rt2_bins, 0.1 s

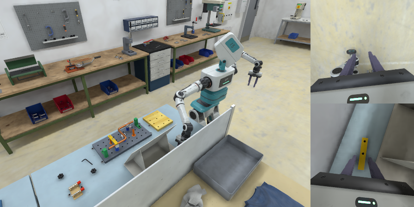R 342 -776 17, 9 -33 -94, -96 -27 0, 48. L 202 469 183, 0 0 -100, 98 17 0, 50. Base. Camera 967 -1471 1147, -67 49 -56, 60 80 -2

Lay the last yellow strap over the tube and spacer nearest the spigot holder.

0 128 128 128 128 128 128 240 128 128 128 128 128 128 155 128 128 128
